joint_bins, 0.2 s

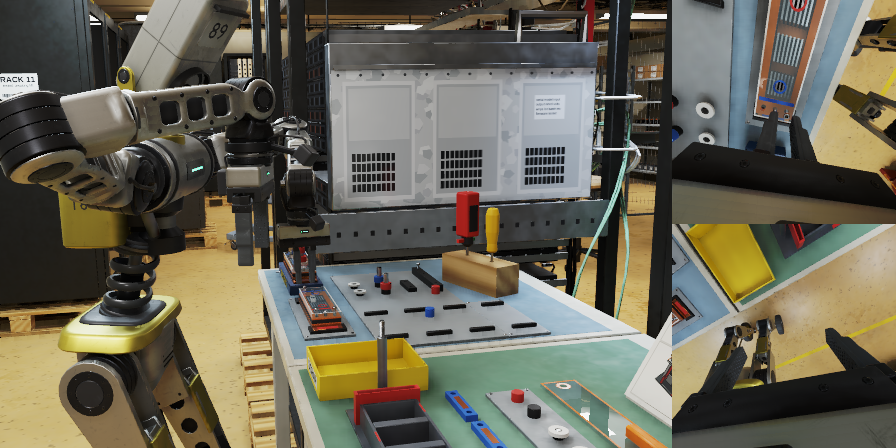R joints -8 104 32 134 -63 96 -129, 272 -297 230, 0 0 -100, 0 -100 0, 110. L joints 105 55 -120 139 -98 72 7, 289 185 60, 2 -1 -100, -97 -25 -2, 18. Torso joints 432. Base. Camera 450 -1207 424, -6 98 -17, 100 6 -2

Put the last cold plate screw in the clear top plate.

128 128 129 127 129 129 128 255 139 136 124 120 138 128 109 55 127 128 128 128
